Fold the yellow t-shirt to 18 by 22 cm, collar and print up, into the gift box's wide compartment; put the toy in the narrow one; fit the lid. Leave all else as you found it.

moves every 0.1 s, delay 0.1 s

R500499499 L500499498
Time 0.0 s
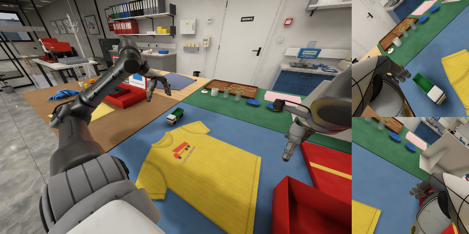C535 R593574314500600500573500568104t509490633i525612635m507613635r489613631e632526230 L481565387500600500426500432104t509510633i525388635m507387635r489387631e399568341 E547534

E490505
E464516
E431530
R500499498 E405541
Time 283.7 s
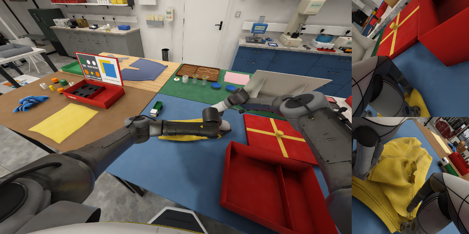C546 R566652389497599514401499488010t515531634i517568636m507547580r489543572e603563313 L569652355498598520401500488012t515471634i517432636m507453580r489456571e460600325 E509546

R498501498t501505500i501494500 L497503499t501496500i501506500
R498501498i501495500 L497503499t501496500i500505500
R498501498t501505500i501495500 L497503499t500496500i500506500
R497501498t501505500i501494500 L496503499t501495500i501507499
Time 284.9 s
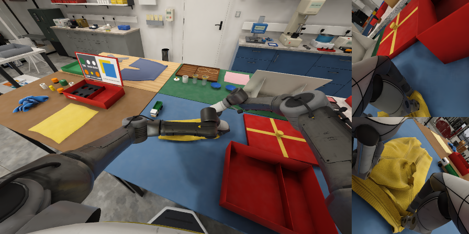C546 R564652389498599514401500488000t517539635i518555636m507547578r489543569e603563313 L567652355498598520401500489000t517461635i518443636m507453579r489456571e458601325 E509546

Rt504533486i506469484m500500497r500500497 Lt504469487m500500497r500500497
Rt504533486m500500497r500500497 Lt504468487m500500497r500500497
Rt504533486m500500497r500501497 Lt504468487m500500497r500500497
R499499498t504533485m500500497r500501497 L498501499t504469486m500500497r500499497
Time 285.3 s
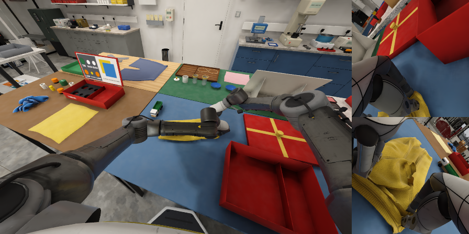C546 R564652389498599515401500488000t517539635i518555636m507547574r489543565e603562313 L567652355498598520401500489000t517461635i518444636m507453575r489456566e457601325 E509546

R497495498t504533485m500500497r500501497 L497497499t504469486m500500497r500499497
R495491498t504533485m500500497 L495493499t504469486m500500497r500499497
R494487498t504533485m500501497r500501498 L494488498t504469486m500500497r500499497
R492484498501501499500t504533486 L493484497t504469486m500499497
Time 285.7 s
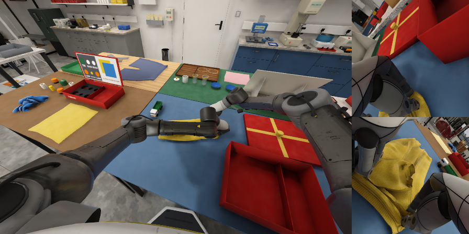C546 R563650388498599514401500488000t517539635i518555636m507547570r489545562e603560312 L566651355498598519401500488000t517461635i518444636m507453571r489455563e456600325 E509546

R490482497t504533486r500502499 L491482497t504469486r500499499
R488481497t504533486 L489482497t504469486r500499499
R485481497t504533486 L486482497t504469486
R482482497t504533485 L483482497t504469486
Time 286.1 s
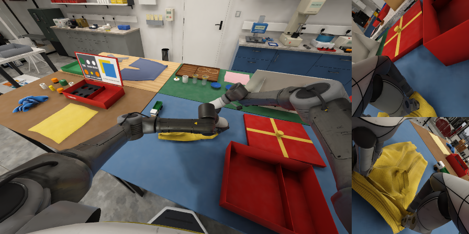C546 R559643388499599515401501489000t517539635i518555636m507548568r489546560e605553313 L563644354498598520401500488000t517461635i518444636m507452568r489454560e452598327 E509546

R479482497t504533485 L479482497t504469486
R476482496t504533485 L477483497t504469486
R474484495t504533485 L475485496t504469486
R473487496t504533485 L474487496t504469486
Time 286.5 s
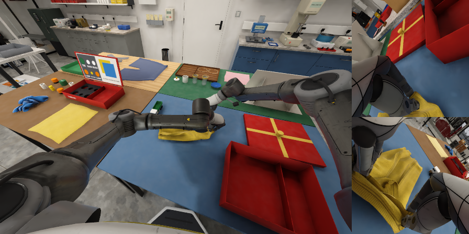C546 R551636386499599515401501489000t517539635i518555636m507548568r489547560e603547313 L554636353498598520401501488000t517461635i518444636m507452568r489454560e444595329 E509546

R473490496t504533485 L474490497t504469486
R472492496t504533485 L474492497t504469486
R472493495t504533485 L473493496t504469486
R472493496t504533485 L473494496t504469486
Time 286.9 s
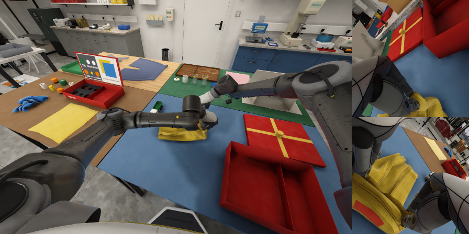C546 R538631385499599515401501489000t517539635i518555636m507548568r489547560e598542316 L542631351498598520401501488000t517461635i518444636m507452568r489454560e430593328 E509546

R471494496t504533485 L472495496t504469486
R471496495t504533485 L472496496t504469486
R472497496t504533485 L472497496t504469486
R472498496t504533485 L473498496t504469486
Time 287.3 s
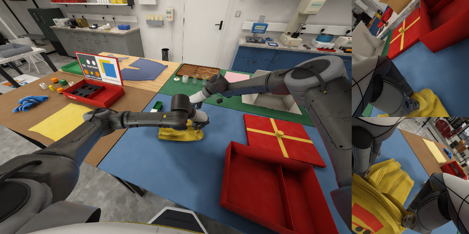C546 R527629384499599515401501489000t517539635i518555636m507548568r489547560e594540317 L531630350498598520401501488000t517461635i518444636m507452568r489454560e421592327 E509546

R472499495t504533485 L473499496t504469486
R472500495t504533485e479500506 L473501496t504469486
R472501495t504533485e479503506 L473502496t504469486
R472502496t504533485e481507505 L473503496t504469486
